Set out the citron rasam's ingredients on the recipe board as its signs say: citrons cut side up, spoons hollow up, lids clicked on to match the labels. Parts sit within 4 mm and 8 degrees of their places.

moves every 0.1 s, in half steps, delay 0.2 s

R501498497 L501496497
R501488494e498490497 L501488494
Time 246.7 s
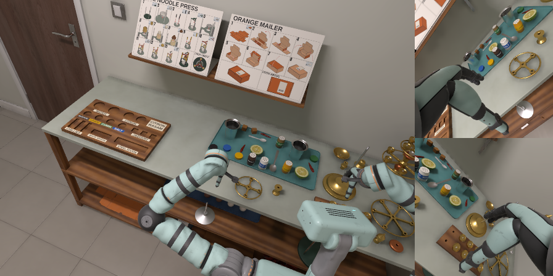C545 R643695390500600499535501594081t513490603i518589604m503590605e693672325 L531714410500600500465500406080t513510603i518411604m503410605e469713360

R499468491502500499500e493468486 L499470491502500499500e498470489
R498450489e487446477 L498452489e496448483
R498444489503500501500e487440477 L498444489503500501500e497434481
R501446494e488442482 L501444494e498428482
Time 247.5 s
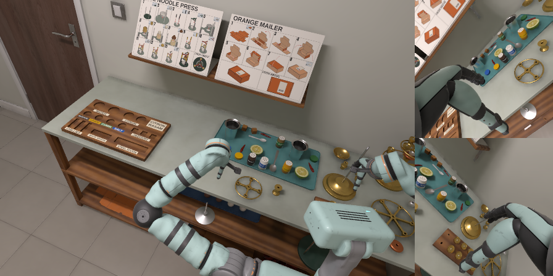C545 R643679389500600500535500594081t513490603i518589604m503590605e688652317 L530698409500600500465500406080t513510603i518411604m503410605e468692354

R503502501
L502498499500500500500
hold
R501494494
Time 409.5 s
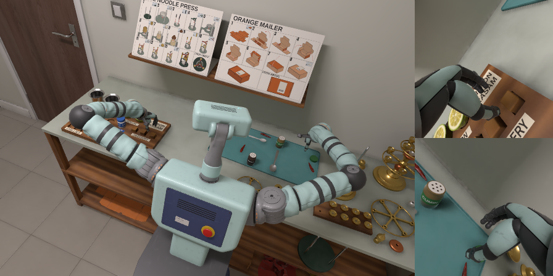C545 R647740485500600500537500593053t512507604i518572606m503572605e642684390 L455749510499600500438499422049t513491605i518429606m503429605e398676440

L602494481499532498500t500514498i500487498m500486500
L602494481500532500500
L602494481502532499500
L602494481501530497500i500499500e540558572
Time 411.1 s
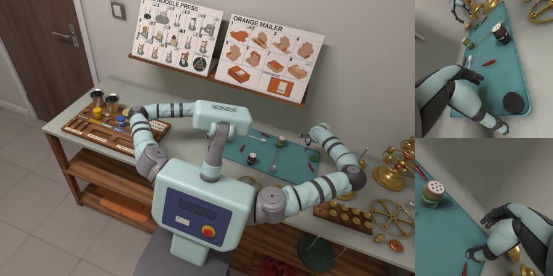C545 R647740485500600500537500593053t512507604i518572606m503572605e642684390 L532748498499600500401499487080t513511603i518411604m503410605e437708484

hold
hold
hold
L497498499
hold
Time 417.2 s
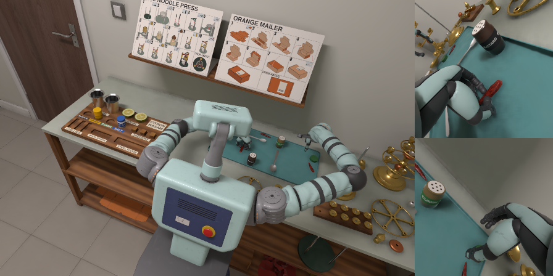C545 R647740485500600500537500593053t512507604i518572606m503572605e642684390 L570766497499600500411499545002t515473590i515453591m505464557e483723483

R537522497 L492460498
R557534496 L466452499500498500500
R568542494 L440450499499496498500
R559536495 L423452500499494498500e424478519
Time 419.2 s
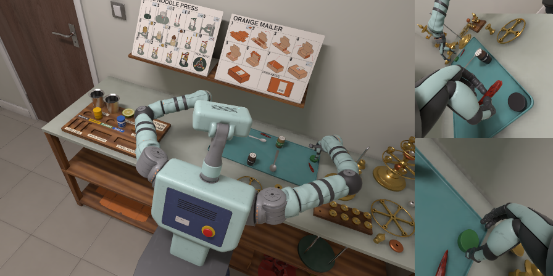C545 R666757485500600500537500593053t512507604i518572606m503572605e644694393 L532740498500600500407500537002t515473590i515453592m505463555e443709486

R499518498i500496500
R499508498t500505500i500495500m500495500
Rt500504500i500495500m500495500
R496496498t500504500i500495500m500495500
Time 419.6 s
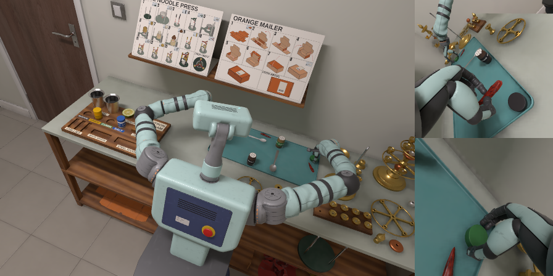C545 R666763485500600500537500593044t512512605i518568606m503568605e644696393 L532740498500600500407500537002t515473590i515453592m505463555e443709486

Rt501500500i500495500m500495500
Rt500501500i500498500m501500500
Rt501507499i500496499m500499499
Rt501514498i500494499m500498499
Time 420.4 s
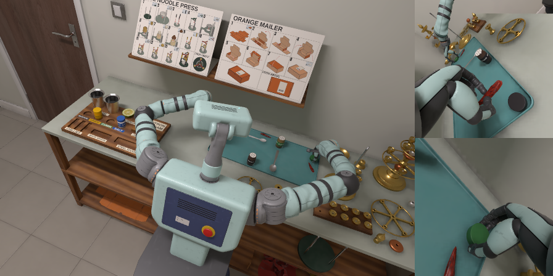C545 R666763485500600500537500593036t513515604i518564605m503564605e644696393 L532740498500600500407500537002t515473590i515453592m505463555e443709486

R498474497
R496452493500496500500
R486432471500482500500e504468469
R473422451500466500500e507466445
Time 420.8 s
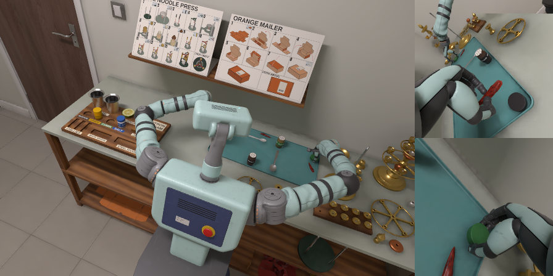C545 R666760484500600500536500593036t512515604i518564605m503564605e644694392 L532740498500600500407500537002t515473590i515453592m505463555e443709486

R450424461500456500500
R427436488500448500500
R415460527498444501500
R411482561498442501500 Lt499497498i501504497
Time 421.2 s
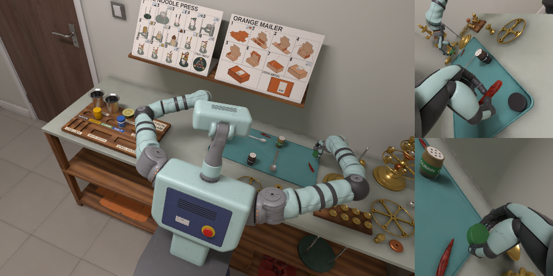C545 R658744477501600500510499599036t512515604i518564605m503563605e645688382 L532740498500600500407500537002t515473590i515453592m505463555e443709486

R412494574498444501500
R414496576501444502500
R414494573503448501500e463524603
R421496569502454499500
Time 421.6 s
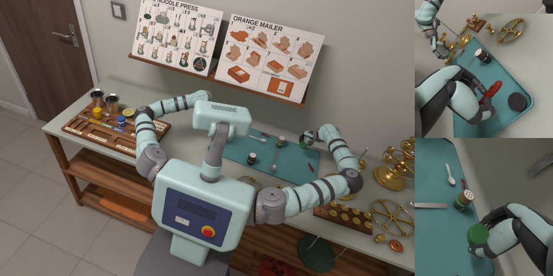C545 R640741490500600499468501595036t512515604i518564605m503563605e641693399 L532740498500600500407500537002t514473590i516453591m505463555e443709486

R435500554500466500500
R453502538500478500500
R476500518502488499500
hold
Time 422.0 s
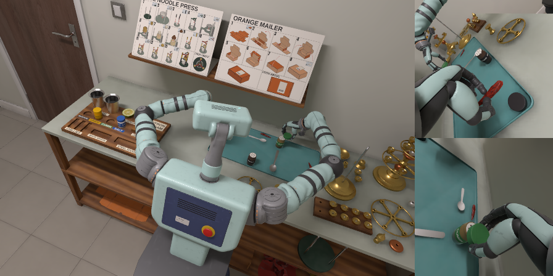C545 R623742505500600499439500579036t512515604i518564605m503563605e633696415 L532740498500600500407500537003t514473590i516454591m505463555e443709486

R498496497
hold
hold
hold
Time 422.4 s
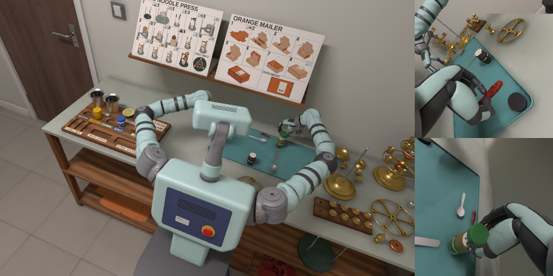C545 R622742506500600500437500578036t512515604i518564605m503563605e632697416 L532740498500600500407500537003t514473590i516454591m505463555e443709486

R501496497
hold
R501496497
hold
hold
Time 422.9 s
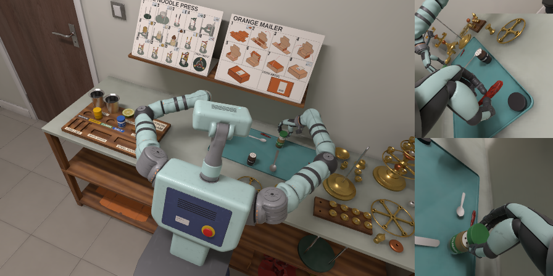C545 R623742506500600500438500578036t512515604i518564605m503563605e632697416 L532740498500600500407500537003t514473590i516454591m505463555e443709486

R497512495
R496526493498500501500
R497526495 Lt501496499i500503499
R499520498
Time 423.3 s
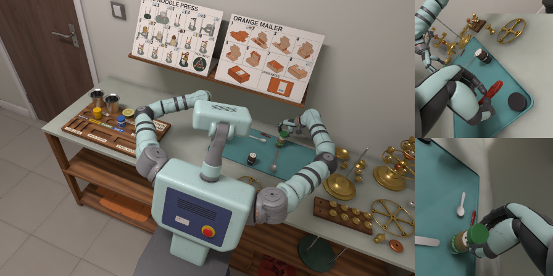C545 R622744506500600500438500578036t512515604i518564605m503563605e632698416 L532740498500600500407500537003t514473590i516454591m505463555e443709486

R499514498
R498512497 Lt501495498i501504498
hold
hold
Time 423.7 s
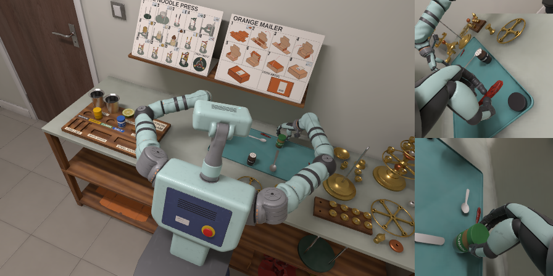C545 R622749506500600499438500578036t512515604i518564605m503563605e632701416 L532740498500600500407500537002t514473590i516453591m505463555e443709486

hold
hold
Rt501511498i500493499m500496499
Rt500504500i500498500m500499500
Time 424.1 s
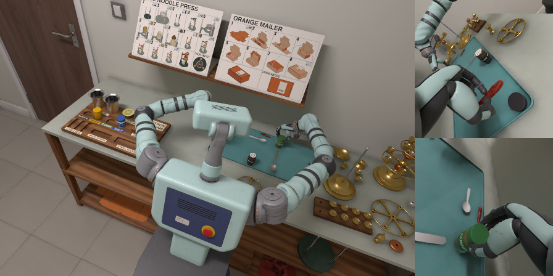C545 R622749506500600499438500578036t512515604i518564605m503563605e632701416 L532740498500600500407500537002t514473590i516453591m505463555e443709486

Rt500499500i500501500m500501500
Rt500499500i500501500
Rt500498500i500502500m500502500
Rt500498500i500502500m500503500
Rt500494500i500506500m500506500
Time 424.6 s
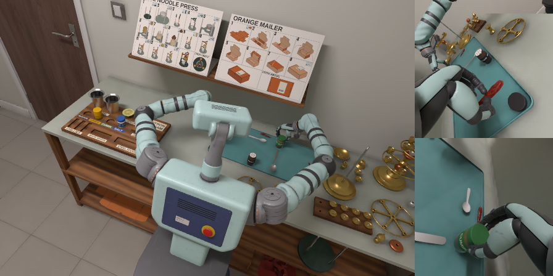C545 R622749506500600499438500578040t512513604i518566605m503565605e632701416 L532740498500600500407500537002t514473590i516453591m505463555e443709486

R498500497t500493500i500507500m500507500
R498512497502500499500
R499522498t501505500i500496500m501497500
R499528498t501505500i500495500
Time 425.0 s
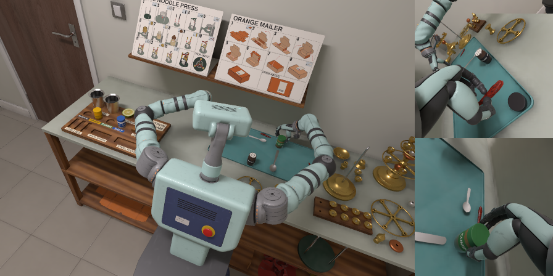C545 R622751506500600500437500578053t512506605i518572605m503572605e632702416 L532740498500600500407500537002t514473590i516453591m505463555e443709486

R498528497i500495500
R496514498t500505500i500495500m500495500
Ri500495500m500495500
Rt500504500i500495500m500495500
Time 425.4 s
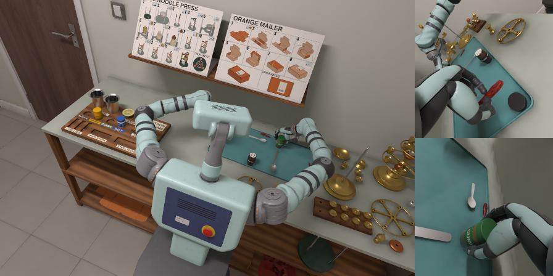C545 R622757506500600500438500578041t513513605i518566605m504566605e632705416 L532740498500600500407500537002t514473590i516453591m505463555e443709486

Rt500504500i500495500m500495500
Rt500504500i500495500m500495500
Rt500501500i500499500m499500500
Rt500507498i500496499m500499499
Rt501514497i499493498m500497499
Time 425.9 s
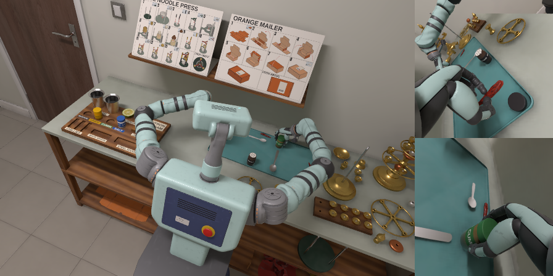C545 R622757506500600500438500578035t513514605i518561606m504561605e632705416 L532740498500600500407500537002t514473590i516453591m505463555e443709486

Rt501517497i499490498m500495499
Rt501516497m500495499
Rt501516497i500489498m500494499
hold
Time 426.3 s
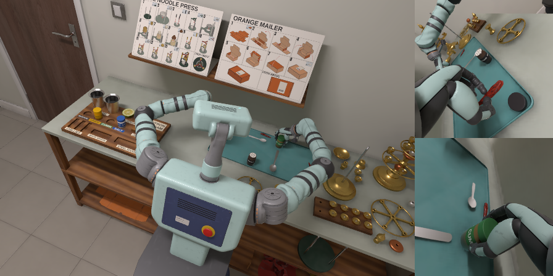C545 R622757506500600500438500578032t513516604i518561605m503562605e632705416 L532740498500600500407500537002t514473590i516453591m505463555e443709486

R499494498
R499476498e494486506
R497454492500504500500
R484442465500524500500
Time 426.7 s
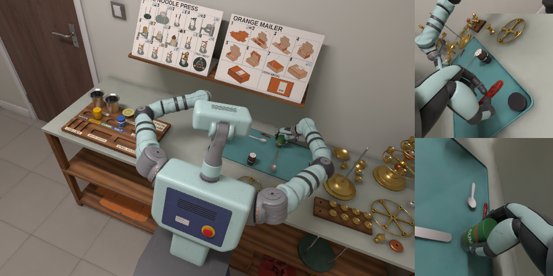C545 R622755506500600500438500578032t513516604i518561605m503561605e632703416 L532740498500600500407500537002t514473590i516453591m505463555e443709486

R469440439500544500500
R448442443500554500500
R429446465500560500500
R419454489500562500500
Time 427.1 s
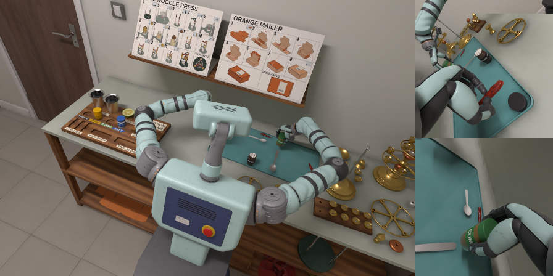C545 R614742496501600500467500595032t513516604i518561605m503561605e638689404 L532740498500600500407500537002t514473590i516453591m505463555e443709486

R415458508499560503500
R415458520501560502500
R419460522501558502500e434444563
R430464517501546502500e436456556
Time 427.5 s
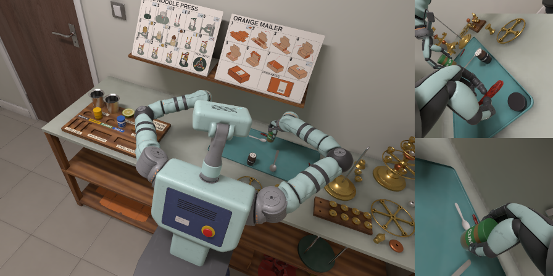C545 R598734497501600500507500600032t513516604i518561605m503561605e631676409 L532740498500600500407500537002t514473590i516453591m505463555e443709486

R446472512500532500500
R470486505500516500500
hold
hold
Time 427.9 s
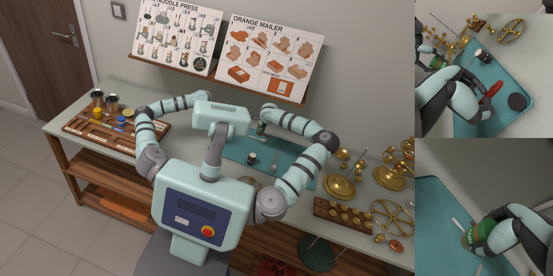C545 R586729501501600500532500595032t513516604i518561605m503561605e621668417 L531740498500600500407500537002t514473590i516453591m505463555e443709486

R502496496
hold
hold
B500502500
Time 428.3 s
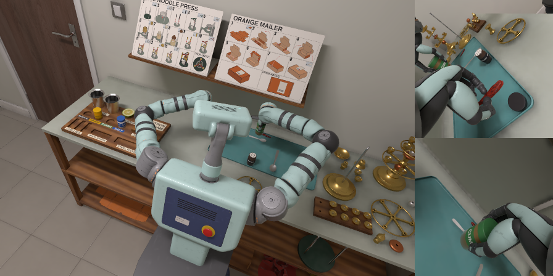C545 R586729500500600500532500595032t513516604i518561605m503561605e621668417 L532740498500600500407500537002t514473590i516453591m505463555e443709486

B499506500
B497511500
B495517500
B493524500
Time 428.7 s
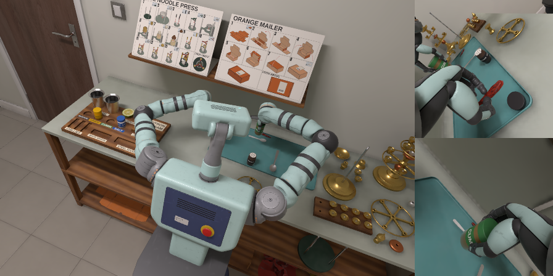C545 R585729501500600500532500595032t513516604i518561605m503561605e618668418 L530740499500600500407500537002t514473590i516453591m505463555e441709486

Rm501494498 B492530500
B491535500
B490541500
B488546500
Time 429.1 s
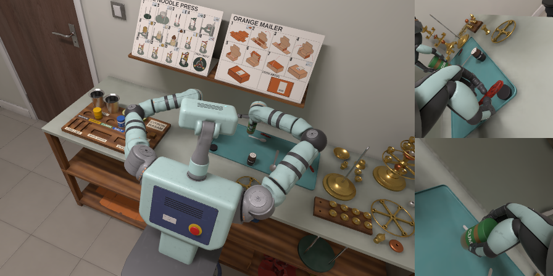C545 R571729502500600500532500595032t513516604i518561605m504561605e605668419 L516740500500600500407500537002t514473590i516453591m505463555e427709488

Lt502495498i500503499 B487550500
B486553500
B485557500
B484561500
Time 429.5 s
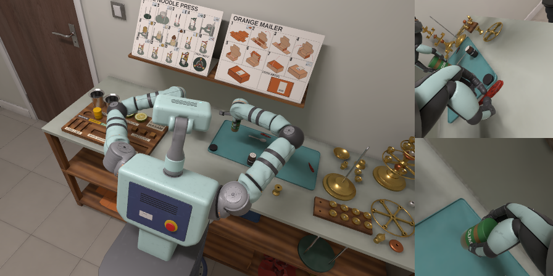C545 R549729505500600500532500595032t513516604i518561605m504561605e583668422 L494740503500600500407500537002t515472590i515453592m505463555e405709490

R497496499 B484564500
B483566500
B483568500
Li501505498 B482569500
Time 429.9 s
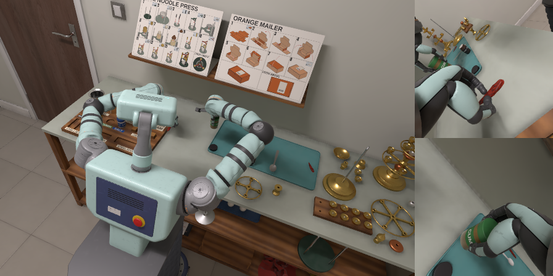C545 R516729509500600500532500595032t513516604i518561605m504561605e554668425 L461740507500600500407500537002t516472590i515453592m505463555e377709494

B482569500
B482570500
B482570500
B482568499
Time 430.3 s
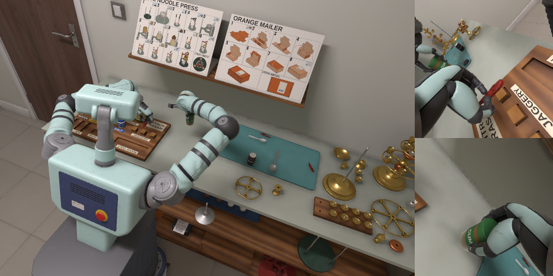C545 R488729512500600500532500595032t513516604i518561605m504561605e522668429 L434740510500600500407500537001t516472590i516453592m505463555e345709498

B483567500
B483565500
B484562500
B485559500
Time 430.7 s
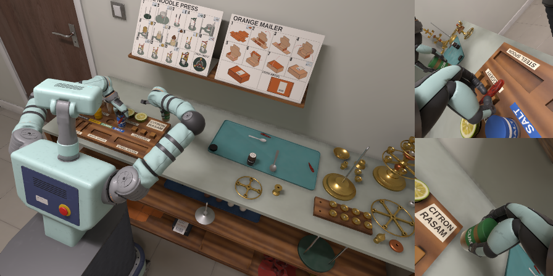C545 R454729516501600500532500595032t513516604i518561605m504561605e492668433 L399740514500600500407500537001t516472590i516453592m505463555e315709501

B486555500
B486552500
B487547500
B489543500
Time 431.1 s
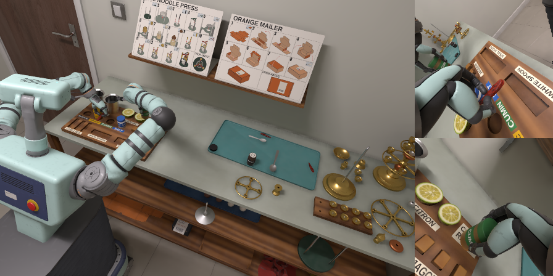C545 R432729519501600500532500595032t513516604i518561605m504561605e466668436 L377740517500600500407500537001t516472590i516453592m505463555e289709504

Lt499496498i501505497 B491537500
B492532500
L503498498500500500500 B493526500
L502496496 B494521499
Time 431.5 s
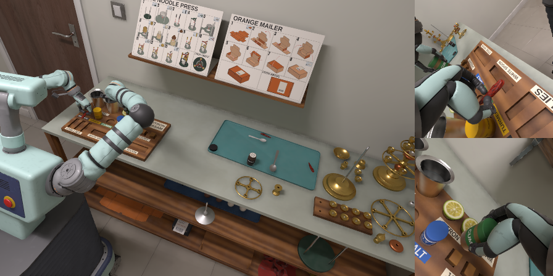C545 R415729521501600500532500595032t513516604i518561605m504561605e449668438 L360740519500600500407500537001t515472590i516453592m505463555e272709507

B496515500
B498509500
hold
hold
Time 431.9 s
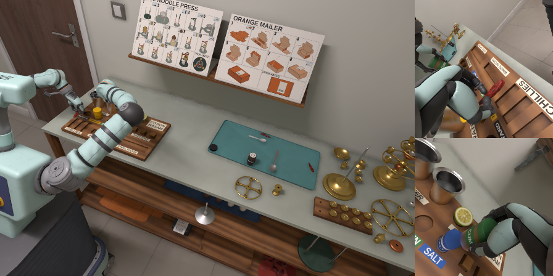C545 R407729522501600500532500595032t513516604i518561605m504561605e442668438 L352740519501600500407500537001t515472590i516453592m505463555e265709507

hold
hold
hold
Rt502516497i498489498
